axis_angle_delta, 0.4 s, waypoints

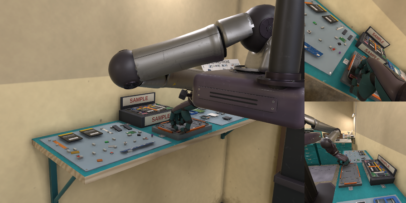R 397 -106 20, 0 0 -100, 100 -5 0, 6, tips 17 32 106, 18 62 108, 7 43 72, -10 40 64, -21 39 59. Base. Camera -255 677 355, 70 -68 -21, -69 -72 3

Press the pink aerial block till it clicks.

position: -0.1 0.0 1.5; rotation: -0.11 0.10 -0.99 0.5; gripper: 0.6; thumb: 0.0 0.0 0.0; index: 0.0 -0.1 0.0; middle: 0.0 0.0 0.1; ring: 0.0 0.0 0.1; little: 0.0 0.0 0.0
base: 0.0 0.0 0.0
